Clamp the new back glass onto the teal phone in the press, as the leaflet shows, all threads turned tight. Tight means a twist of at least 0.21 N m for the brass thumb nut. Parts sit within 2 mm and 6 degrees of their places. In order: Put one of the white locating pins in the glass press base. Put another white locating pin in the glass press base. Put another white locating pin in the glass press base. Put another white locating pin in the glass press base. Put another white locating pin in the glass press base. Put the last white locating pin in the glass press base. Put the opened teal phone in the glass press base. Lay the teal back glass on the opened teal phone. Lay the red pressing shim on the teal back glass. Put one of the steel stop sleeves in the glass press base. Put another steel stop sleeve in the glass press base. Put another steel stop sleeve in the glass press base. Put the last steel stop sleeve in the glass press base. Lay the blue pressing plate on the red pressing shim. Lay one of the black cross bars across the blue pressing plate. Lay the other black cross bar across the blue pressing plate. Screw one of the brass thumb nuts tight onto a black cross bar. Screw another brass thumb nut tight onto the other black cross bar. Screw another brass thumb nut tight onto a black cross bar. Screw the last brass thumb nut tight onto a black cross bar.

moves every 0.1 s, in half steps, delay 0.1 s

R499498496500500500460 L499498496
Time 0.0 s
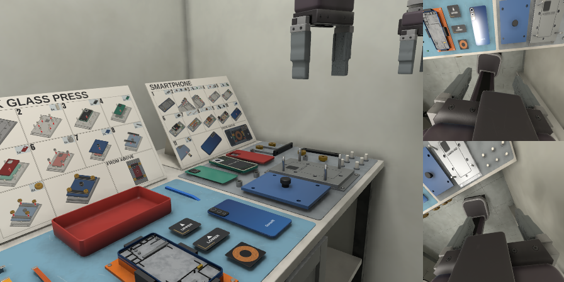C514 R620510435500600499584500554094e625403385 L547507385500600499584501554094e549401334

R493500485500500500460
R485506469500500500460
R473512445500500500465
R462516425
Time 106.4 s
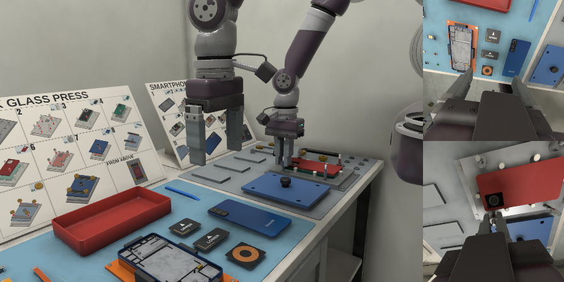C514 R548572454500600500575500434016e584455440 L501538376500600500565500576088e542426360

R502518499
R503512500
R503504500
R503502500
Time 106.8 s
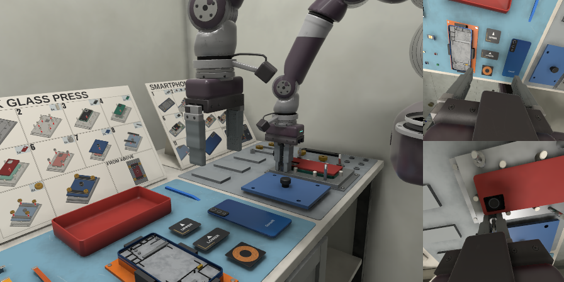C514 R548575454500600500575500434016e583458440 L501538376500600500565500576088e542426360

hold
hold
R503502500500500500510
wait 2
R502498499
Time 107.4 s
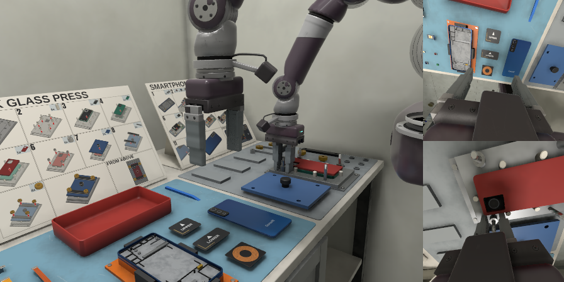C514 R548576454500600500575500434026e583459440 L500538376500600500565500576088e542427360

R502486499
R503466500
R501448507500496500500
R498434523502490499500
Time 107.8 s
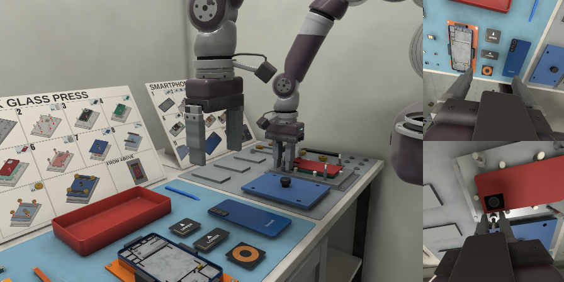C514 R548572454500600500575500434026e584456440 L500538376500600500565500576088e542426360

R491440549503482497500
R483460581505472496500
R480482599506466495500
R477492604509464495500
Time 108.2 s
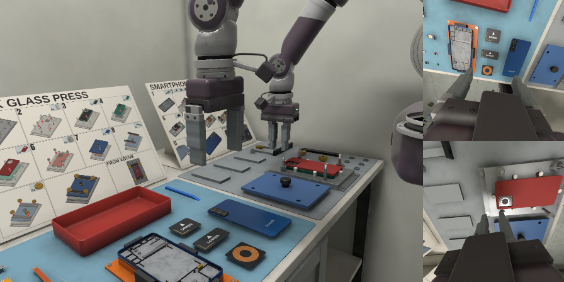C514 R545561464501600502583500444026e587451443 L501538376500600500565500576088e542427360

R478500606509462495500
R478504606509462498500
R478510603510464500500
R478516600510464500500
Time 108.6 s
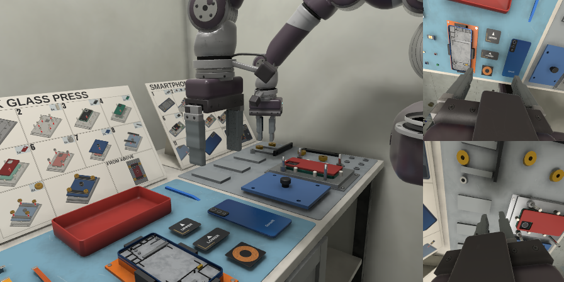C514 R540561486503600507595499469026e584459453 L500538376500600500565500576088e542426360

R480522589509468498500
R483526574507474499500
R487528554507482502500
R492528535507488502500
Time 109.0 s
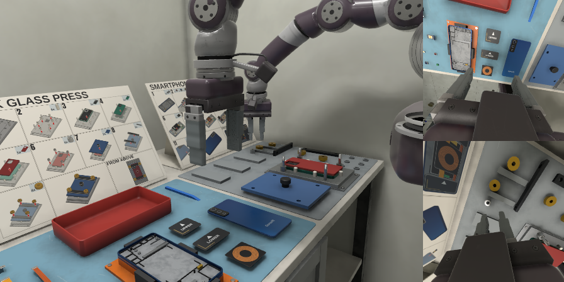C514 R535565505502599512600499492026e582472462 L501538376500600500565500576088e542426360

R497524518504492502500
R499518508
R501510502
R502504499
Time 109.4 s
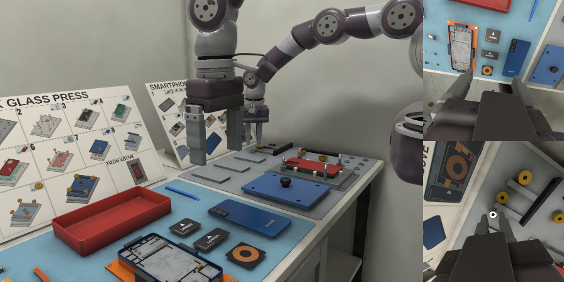C514 R534571510500599514600500498026e581478465 L501538376500600500565500576088e542426360

R502500499
hold
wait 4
R500504497500500500506
R497512497
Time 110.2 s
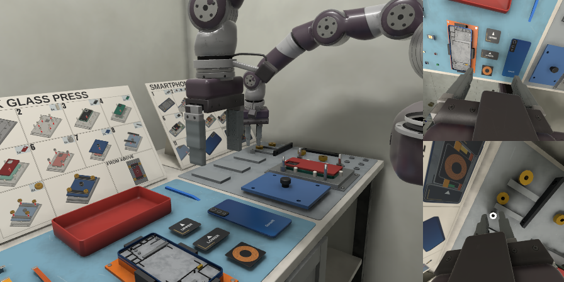C514 R534572510500599514600500498026e581479465 L501538376500600500565500576088e542426360

R499518498
R502518499
R502514499
R502510499
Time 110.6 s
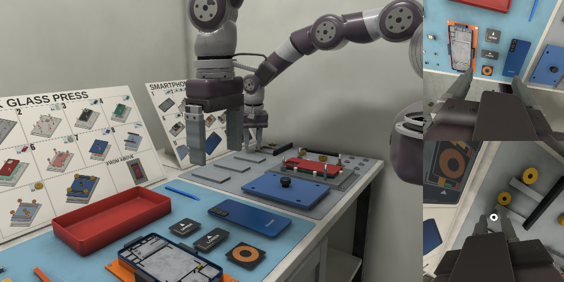C514 R533575510500599514600500498032e580482465 L501538376500600500565500576088e542426360

hold
hold
hold
R502498499500500500478
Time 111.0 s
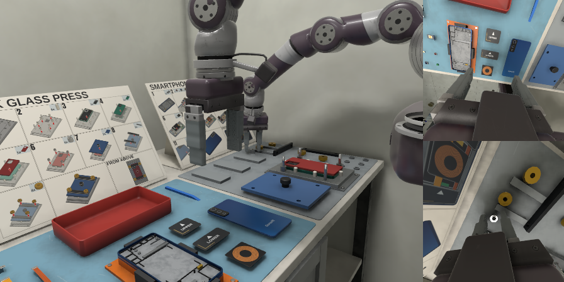C514 R533577510500599514600500498032e580483465 L501538376500600500565500576088e542426360

hold
hold
hold
R503492497
R503478497
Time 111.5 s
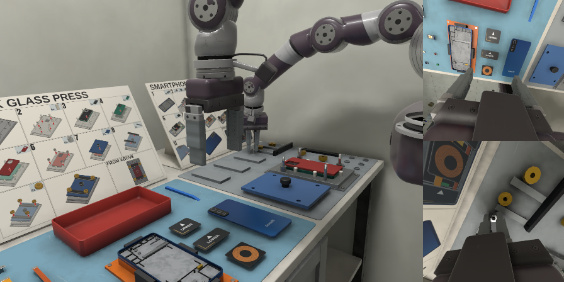C514 R533577510500599514600500498015e580483465 L501538376500600500565500576088e542426360

R509464485498504501500
R521456462497510500500
R532456441499516498500
R539462422499520498500
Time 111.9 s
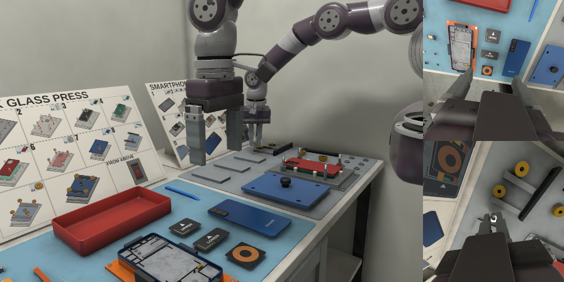C514 R535569505500599514600501493015e581475463 L501538376500600500565500576088e542426360

R545468409499522498500
R548474407499524498500
R548480407499526498500
R547484405497526500500
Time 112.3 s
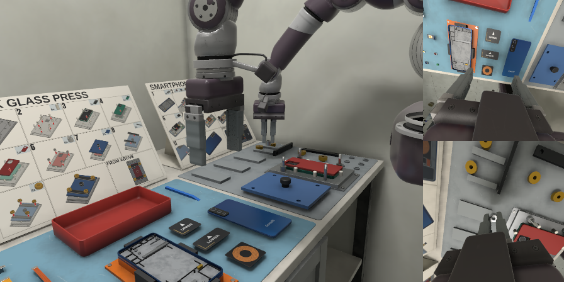C514 R544563486503599515597501477015e586459453 L501538376500600500565500576088e542426360

R548484404497524500500
R548486404499524498500
R548488404497526497500
R548490404496526498500
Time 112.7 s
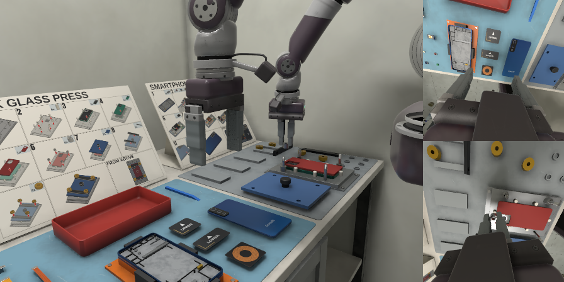C514 R554560466505599514591501460015e590449441 L501538376500600500565500576088e542427360

R547492405497524500500
R546492408497524500500
R543492416497522500500
R537494428499520498500
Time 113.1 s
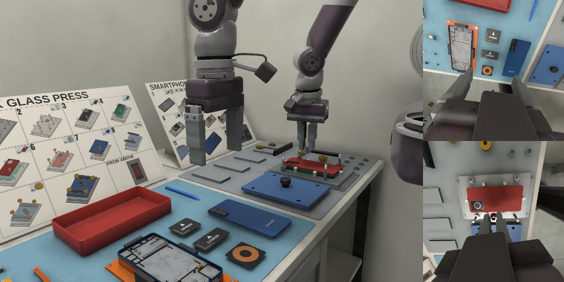C514 R564558447507599512583501444015e595443431 L501538376500600500565500576088e542427360

R531496443499516498500
R523498458497512500500
R516498472497508500500
R510498481
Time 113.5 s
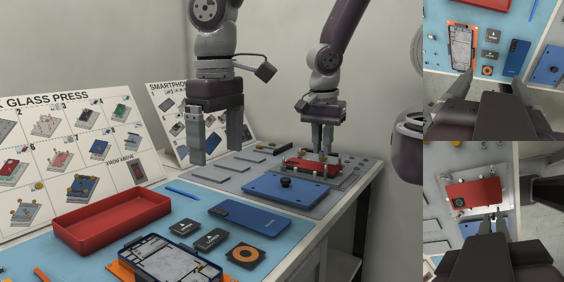C514 R569557436509599511577500436015e599440424 L500538376500600500565500576088e542427360

R507498489500502500500
R506500495500502500500
hold
hold
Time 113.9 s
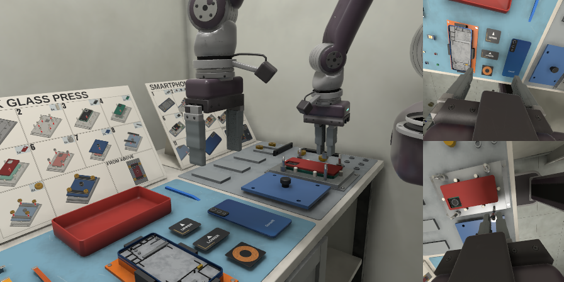C514 R570557434509599511575500434015e599440423 L500538376500600500565500576088e542427360

R502498499
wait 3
R507506502
R509514505
R508518504
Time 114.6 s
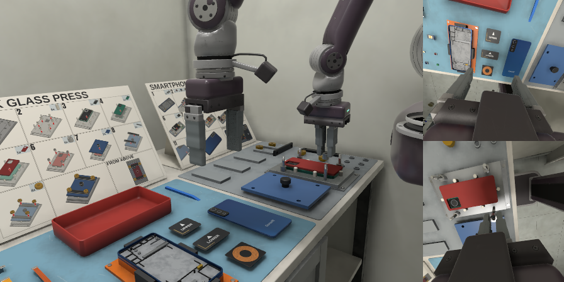C514 R570558434509599510575500434015e599440423 L501538376500600500565500576088e542427360

R504516502
R503510500
R503506500
R503504500
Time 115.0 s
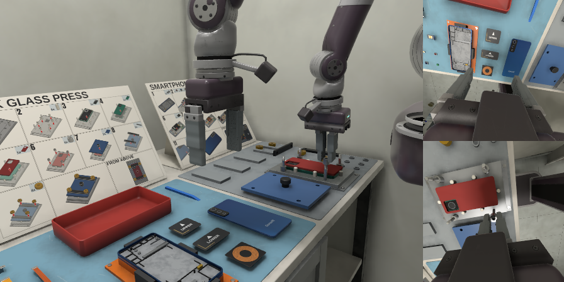C514 R571562434509599510575500434015e597442424 L500538376500600500565500576088e542427360

R503506500
R502510499
R502514499
R503520500
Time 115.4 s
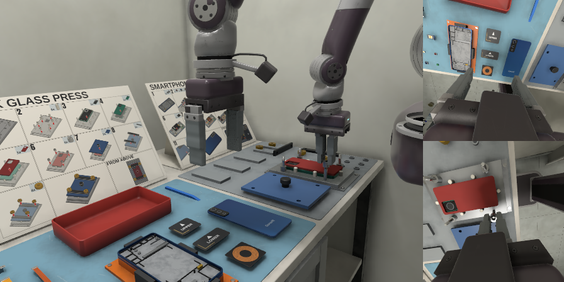C514 R571564434509599510575500434015e596444424 L501538376500600500565500576088e542427360

R503524500
R503524500
R502524499
R502522499
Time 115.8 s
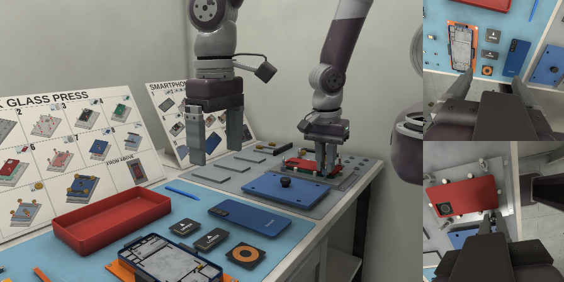C514 R571569434509599510575500434015e593447424 L500538376500600500565500576088e542427360

R503516500
R503510500
R503506500
hold
